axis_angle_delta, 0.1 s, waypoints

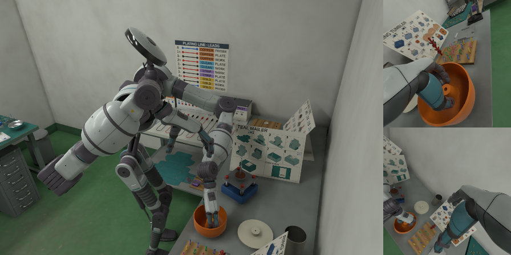R 348 -579 574, 1 0 -100, 100 0 1, 119, tips 21 -14 152, 30 130 154, 6 130 155. L 416 -429 45, 0 0 -100, -34 94 0, 47, tips 21 -25 153, 33 -92 155, 9 -92 154. Base. Camera 460 -1360 1127, -11 86 -51, 99 11 -3

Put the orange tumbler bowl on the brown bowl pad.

right position: 0.0 -0.1 -0.1; rotation: -0.33 0.91 -0.26 0.4; thumb: 0.0 0.0 0.0; index: 0.0 0.0 0.0; middle: 0.0 0.0 0.0
left position: 0.0 0.0 0.0; rotation: 0.43 -0.75 0.51 0.5; gripper: 3.2; thumb: 0.0 -0.8 0.0; index: 0.0 0.8 0.0; middle: 0.0 0.7 0.0
base: 0.0 0.0 0.0
